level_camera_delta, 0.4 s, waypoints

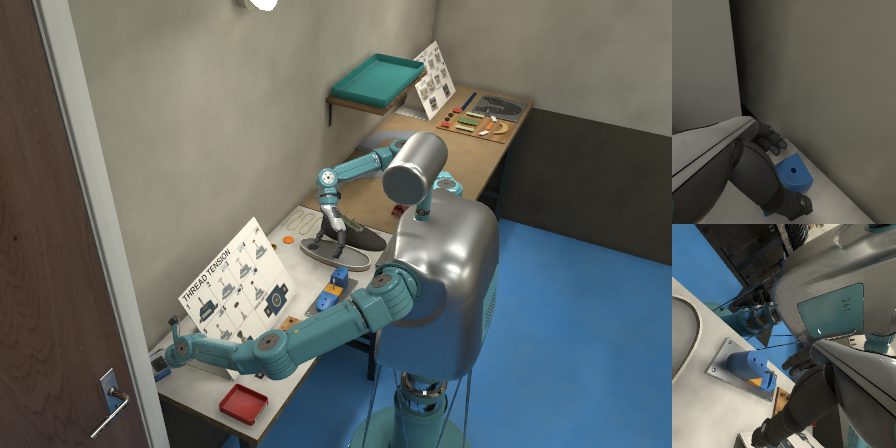R -3 1257 1605, -36 89 -29, 63 0 -78, 88, tips 15 -5 125, 22 98 125, 4 98 126. L -498 1367 1198, -29 68 67, 77 -24 59, 73, tips 15 -3 124, 21 -91 125, 4 -91 125. Base. Camera 1405, 1 59 81, 100 -2 0

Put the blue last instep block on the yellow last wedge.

R489494517500507500501t500500500i500500500m500500500 L497510504496502506500t500499501i500499501m500500500
